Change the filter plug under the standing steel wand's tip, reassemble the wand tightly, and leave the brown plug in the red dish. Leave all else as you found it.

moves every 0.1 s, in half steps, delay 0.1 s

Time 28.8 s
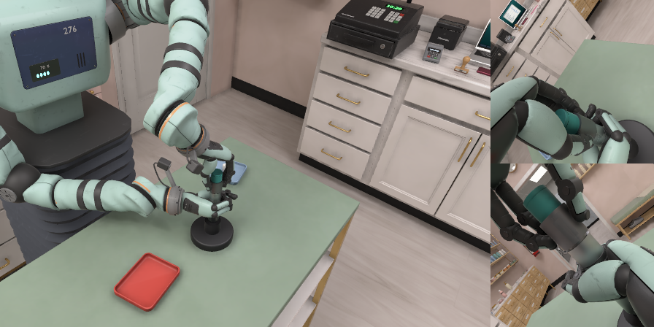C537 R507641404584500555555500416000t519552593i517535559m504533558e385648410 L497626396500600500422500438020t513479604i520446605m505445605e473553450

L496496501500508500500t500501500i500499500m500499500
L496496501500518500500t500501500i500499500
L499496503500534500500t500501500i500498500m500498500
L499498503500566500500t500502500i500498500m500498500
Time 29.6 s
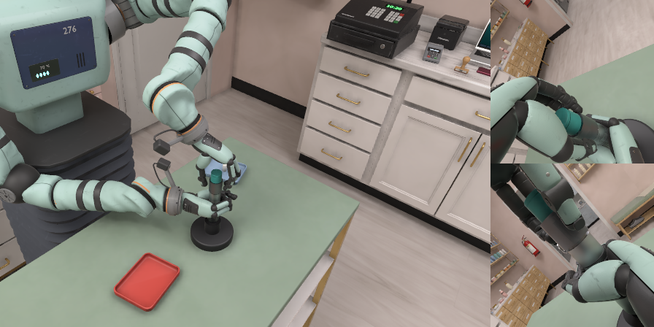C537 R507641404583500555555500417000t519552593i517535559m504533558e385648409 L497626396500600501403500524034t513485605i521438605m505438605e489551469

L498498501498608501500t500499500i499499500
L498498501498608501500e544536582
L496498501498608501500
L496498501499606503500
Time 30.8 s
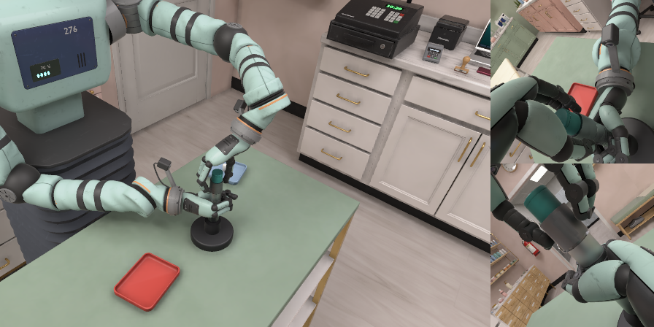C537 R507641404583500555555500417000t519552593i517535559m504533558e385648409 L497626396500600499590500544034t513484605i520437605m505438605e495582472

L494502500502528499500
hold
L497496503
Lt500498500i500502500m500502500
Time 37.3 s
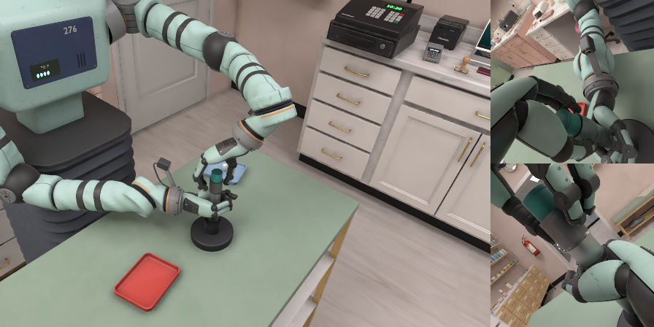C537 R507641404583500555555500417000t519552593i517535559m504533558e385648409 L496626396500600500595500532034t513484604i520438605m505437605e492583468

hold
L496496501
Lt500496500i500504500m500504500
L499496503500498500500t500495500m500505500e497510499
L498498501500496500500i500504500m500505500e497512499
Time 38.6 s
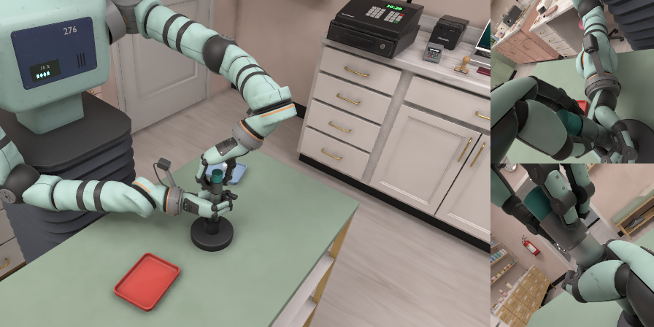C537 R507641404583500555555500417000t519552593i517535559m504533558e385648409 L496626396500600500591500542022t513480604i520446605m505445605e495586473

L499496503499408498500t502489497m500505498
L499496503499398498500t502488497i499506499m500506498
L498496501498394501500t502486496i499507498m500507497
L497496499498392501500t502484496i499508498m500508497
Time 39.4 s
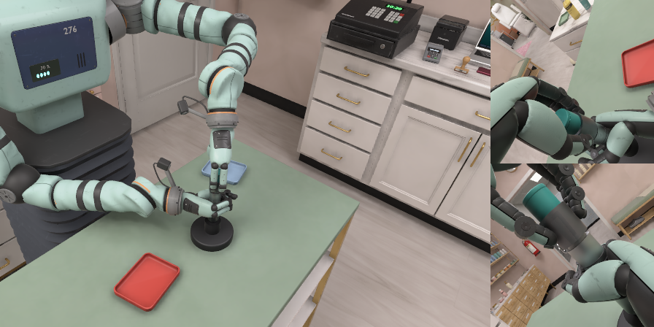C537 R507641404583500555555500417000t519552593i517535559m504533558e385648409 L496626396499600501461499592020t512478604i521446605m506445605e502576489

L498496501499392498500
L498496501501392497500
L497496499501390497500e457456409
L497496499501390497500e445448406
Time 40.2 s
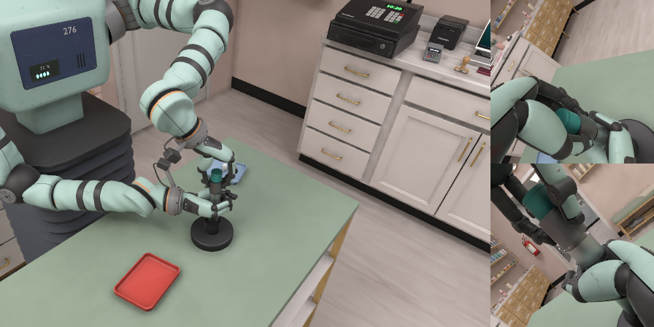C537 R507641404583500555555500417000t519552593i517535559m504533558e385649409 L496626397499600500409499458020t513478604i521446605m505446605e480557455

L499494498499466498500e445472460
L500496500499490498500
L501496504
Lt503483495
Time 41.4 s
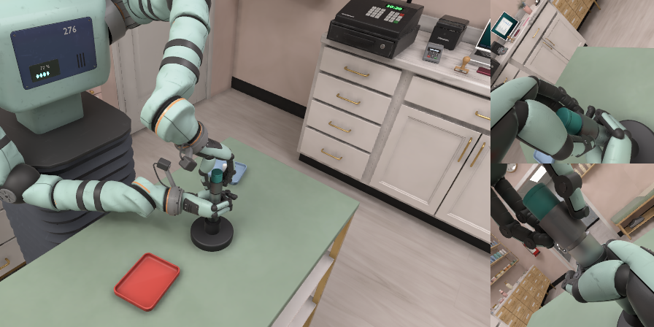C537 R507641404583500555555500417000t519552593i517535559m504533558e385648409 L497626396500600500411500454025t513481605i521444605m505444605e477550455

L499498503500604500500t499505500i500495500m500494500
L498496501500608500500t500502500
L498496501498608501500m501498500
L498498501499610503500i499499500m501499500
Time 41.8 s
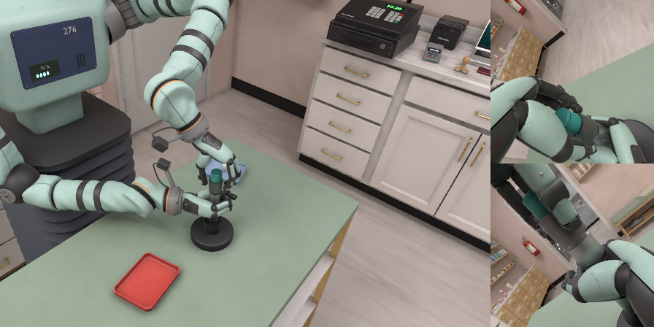C537 R507641404583500555555500417000t519552593i517535559m504533558e385648409 L497626396500600501405500530034t513485605i521439605m505438605e491552472

L498498501499610503500
L498498501498608501500
L498498501498606501500
L498498501498602501500
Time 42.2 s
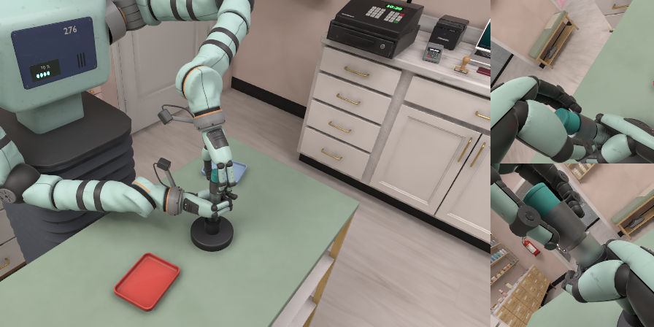C537 R507641404583500555555500417000t519552593i517535559m504533558e385648409 L496626396500600501458499591034t513484605i520438605m506437605e500560488

L499496498498600501500e515572520
L499496498501604502500
L498498501499608503500
L496498500497610503500
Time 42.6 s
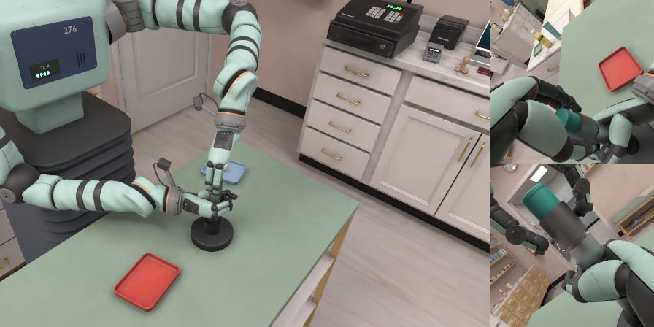C537 R507641404583500555555500417000t519552593i517535559m504533558e385648409 L497626396501600502534498594034t513484605i520438605m506437605e501575488

L496498500499610503500
L495496498501608502500e448534392
L493496499501580502500
L493500503502536499500
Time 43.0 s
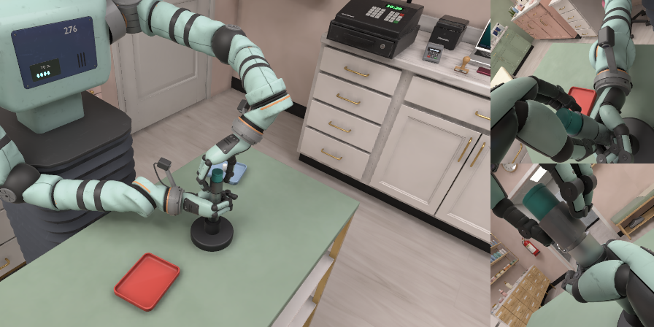C537 R507641404583500555555500417000t519552593i517535559m504533558e385648409 L497625396499600499591501541034t513484605i520438605m506437605e493583469

L495498504
hold
hold
hold
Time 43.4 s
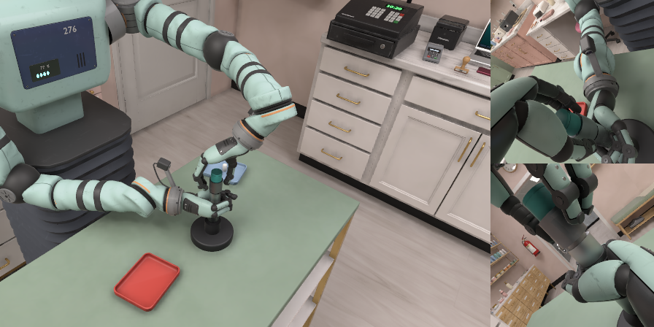C537 R507641404583500555555500417000t519552593i517535559m504533558e385648409 L496626396500600500594500533034t513484605i520438605m506437605e492582468

hold
L496498500
hold
hold
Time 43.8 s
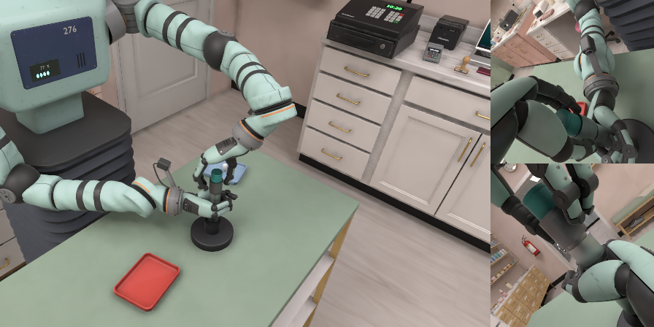C537 R507641404583500555555500417000t519552593i517535559m504533558e385648409 L496626396500600500594500533034t513484605i520438605m506437605e492582468

Lt500499500m500501500
Lt500495500i500505500m500505500e495510493
L496498500500498500500
Lt500495500i500505500m500505500
L498498501500498500500t499500500i500505500m500505500e497510497
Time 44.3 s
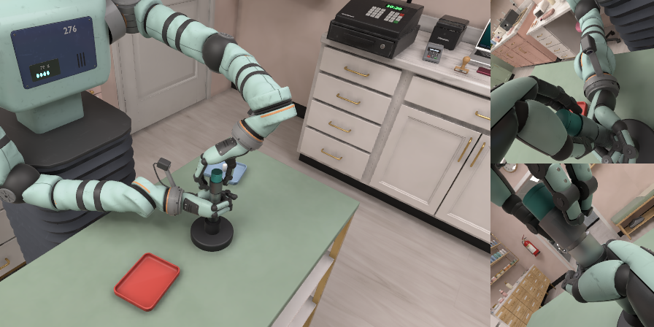C537 R507641404583500555555500417000t519552593i517535559m504533558e385648409 L496626396500600500594500534027t513481605i520442605m506442605e492584468

Lt500501500i500505500m500505500e497510497
L496496501500498500500i501500500m500505500
Lt500498500i500501500m500501500
L499498503500494500500t501489498i500503499m500502499
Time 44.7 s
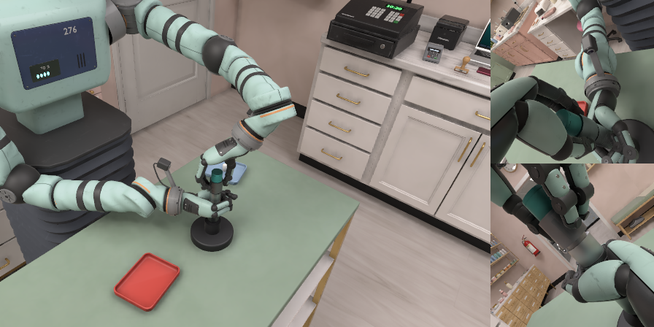C537 R507641404583500555555500417000t519552593i517535559m504533558e385649409 L496626396500600500594500535025t513483605i520445605m506446606e492585468

L498498501500468500500t501484496i499507498m499505497
L498496501500438500500t501487497i499506498
L499496503500416500500t502487497i499507498m500507497
L499496503500402500500t502485496i499508498
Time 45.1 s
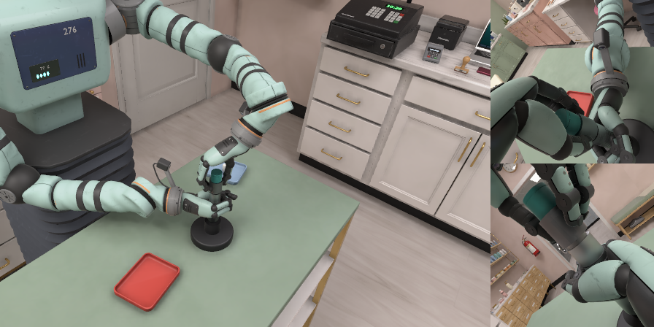C537 R507641404583500555555500417000t519552593i517535559m504533558e385649409 L496626396500600501578499563021t512479604i520445605m505446605e498587480

L496496501498394501500t502483496m500508497
L496496500498394501500t503481494i498509497m499509496
L496496500498396501500
L497496499500396500500
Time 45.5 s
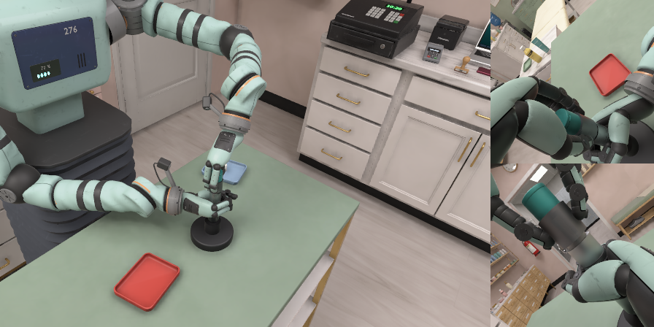C537 R507641404583500555555500417000t519552593i517535559m504533558e385649409 L497626396500600501510499600020t512479604i520446605m505446605e502581492

L498494501499394498500
L496494500499394498500
L496494500499394498500
L497494499499394498500t501483495i498510497
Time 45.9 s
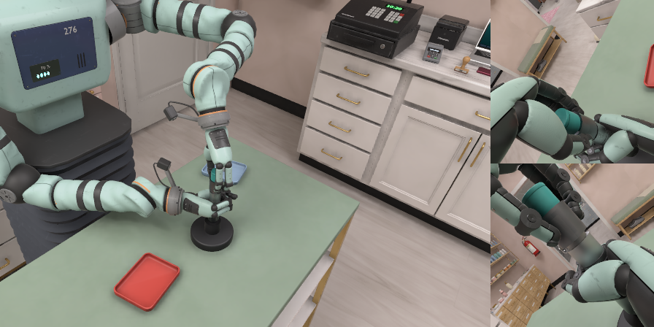C537 R507641404583500555555500417000t519552593i517535559m504533558e385649409 L496626396499600501436499577020t513478604i520445605m505446605e500573484

L497494499501394497500
L496494500501394497500e453458411
L498494501501394497500
L498494501502396499500
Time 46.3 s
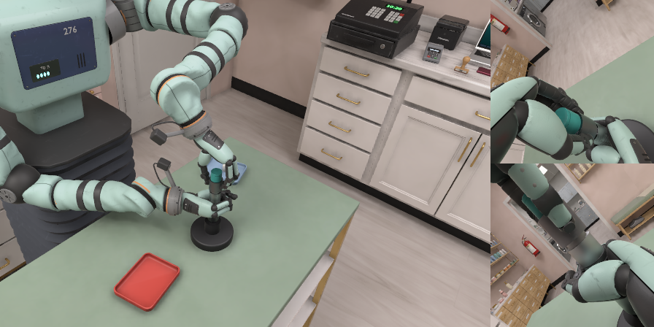C537 R507641404583500555555500417000t519552593i517535559m504533558e385649409 L497626396499600499400499507020t513478604i520445605m505446605e491565467

L496494501504408499500e429458419
Re500494494 L494494502504424499500e416440426
L496492501501454497500e441458455
Le474484483
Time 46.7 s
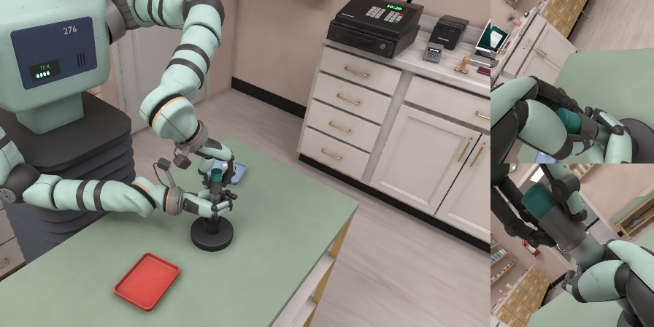C537 R507641404583500555555500417000t519552593i517535559m504533558e385648409 L496626396499600500416500446020t513478604i520445605m505446605e477555453

L501494502
hold
L500490500
L496470501
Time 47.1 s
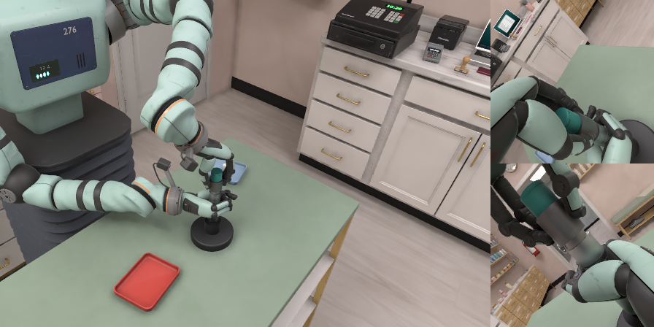C537 R507641404583500555555500417000t519552593i517535559m504533558e385649409 L497625396500600500417500444020t513478604i519445605m505446605e476554452

L498450505t499483495m500508497
L504452522500508500500
L515466542500516500500
L524488559500524500500
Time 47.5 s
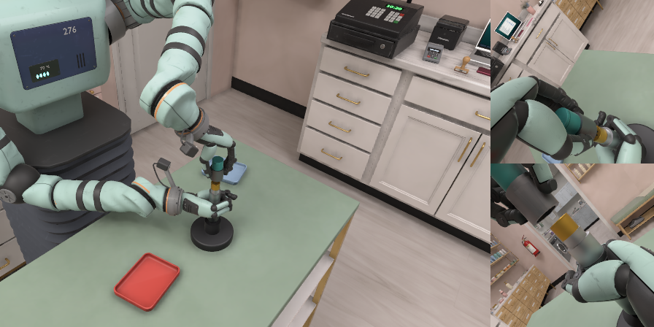C537 R506641404583500555555500417000t519552593i517535559m504533558e385649409 L498617399500600500415500448020t512478604i519445605m505446605e479546459

L528510569500532500500
L522532560500536500500e557514572
L514546546501536502500e551536557
L510554535501534502500
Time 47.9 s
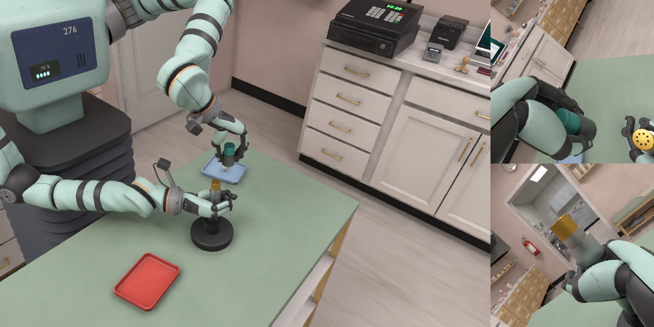C537 R507641404583500555555500417000t519552593i517535559m504533558e385648409 L503621412500600500404500470020t511478604i519445605m505446605e491548474

L509558529500536500500
L509560527500536500500
L507560527500536500500
L507560529500536500500
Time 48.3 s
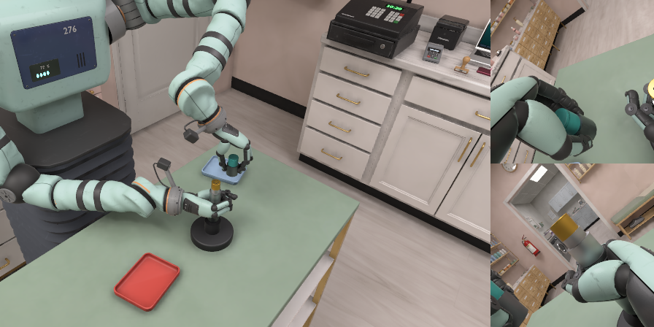C537 R507641404583500555555500417000t519552593i517535559m504533558e385648409 L506635419500600500400500498020t511478604i519445605m505446605e498557484

L509560529500536500500
L509568527500532500500
L506574521498528501500
L503568514497518499500
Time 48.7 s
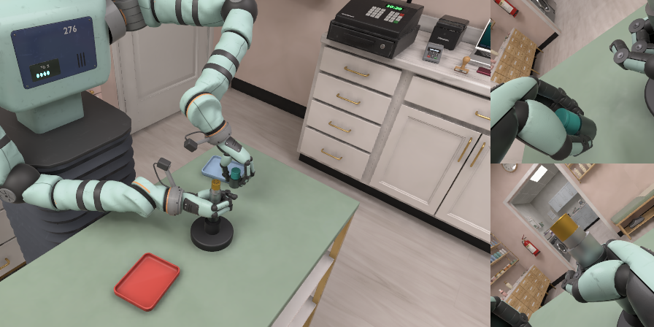C537 R507641404583500555555500417000t519552593i517535559m504533558e385648409 L508650425499600501403499523020t511479604i519445605m505446605e502569492

L500554506499506498500
L496536501
L497520499500500500500
L497506499
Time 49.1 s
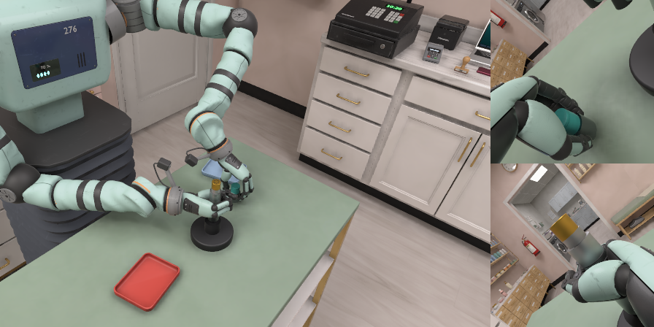C537 R507641404583500555555500417000t519552593i517535559m504533558e385648409 L509661426500600500404500529020t511479604i519445605m505446605e502576492

hold
hold
hold
Rt503507496i500500493m500500496 Lt502487497i499508498m500507498
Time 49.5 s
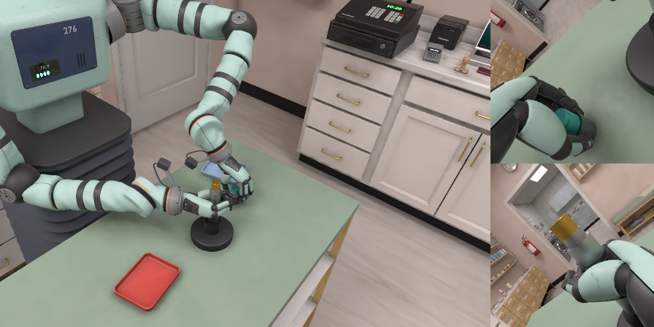C537 R507641404583500555555500417000t519552593i517535559m504533558e385648409 L509662426500600500404500529020t511479604i519445605m505446605e502576492

Rt501502499i500500498m500500499 L498494501t500496499i500503499m500502499
Rt500499500i500500499m500501500 Lt500501500i500499500m500499500
Ri500501500m500502501 L497492499t500501500i500498500
Rt500499500i500501500 L496476500t500501500i500498500m500498500e499482498
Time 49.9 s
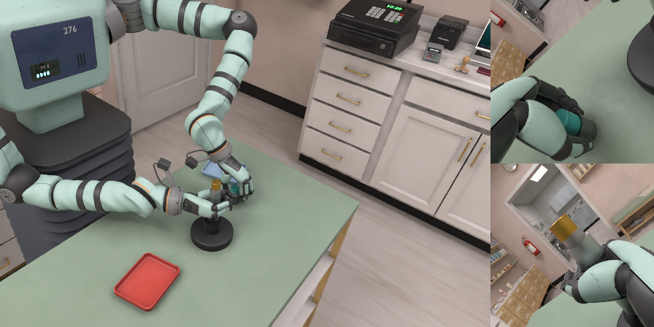C537 R507641404583500555555500417000t519550594i517535561m504533560e385648409 L509661426500600500404500529024t511481604i520444605m505444605e503576492

Rt500499500m500503500 L496456501t500502500i500498500m500498500e500466506
Rt498486506i500501514m500503514 L498428501t500505500i500495500m500494500e500454511
Rt496472510i501518538m500520535 L497406499t501507500i500491500m500490500e498438516
Rt496469509i502536540m500536540 L497394499500502500500e494434517
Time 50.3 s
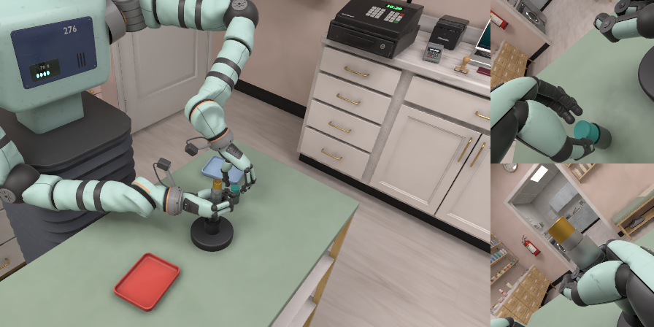C537 R507641404583500555555500417000t517537600i517536580m504537577e385649409 L509647426500600500404500529034t511485604i520438605m505438605e502565495

R495496498t496474505i501530524m500527526 L497390497m501495500e491430525
R483498490t497483501i499517506m499518509e487502484 L496392495500506500500
R467496477t498490500i499505501m499507503 L494398491502514499500
R443492460i500503501m500505502 L490420487502522499500
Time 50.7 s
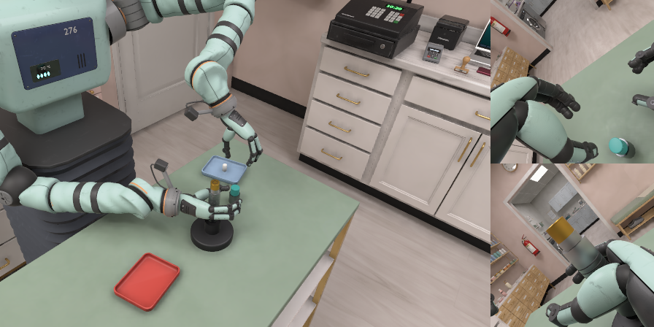C537 R503641402583500555555500417043t513511604i518567604m503567604e382649406 L508624425500600500406500535042t512488604i520434605m505434605e500551500

R425490448t499497500i500503501m500503501e435516466 L488450481500528500500
R426480450 L488474477501532502500
R438474458m500501500 L490490476500536500500
R456478470m500501500 L490498476500538500500
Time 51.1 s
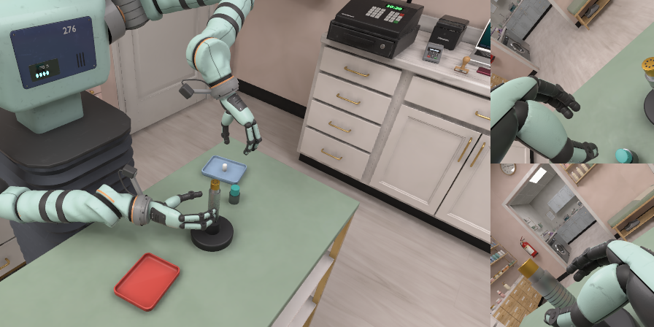C537 R488638391583501555555500417049t513509604i518570605m504570605e368652399 L506618420500600500417500556042t512488604i520434605m506433605e500550503

R472484483 L488500477500536500500
R486492493 L488498477498536501500
L488498477498536501500
R498496501 L488498477500536500500
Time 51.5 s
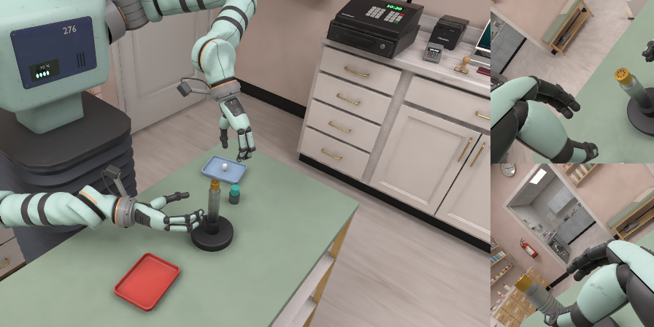C537 R485636389583500556556500417050t512508604i518570605m504570605e365652397 L504618414500600500436500577042t512488604i520434605m506433605e501553503

L488498477500538500500
L488496477498538501500
L487498477498536501500
L488498477500536500500
